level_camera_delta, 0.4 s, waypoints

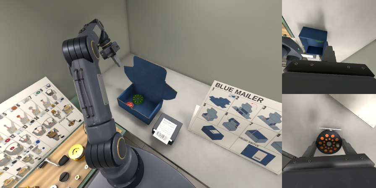R 767 647 87, -5 100 -1, -10 0 100, 77. L -132 479 601, 47 85 -26, 47 1 88, 0. Base. Head 33 52. Camera 668, 0 79 61, 100 0 0

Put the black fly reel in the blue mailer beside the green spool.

R494464495500504499494 L500500500500500500500 B500500500
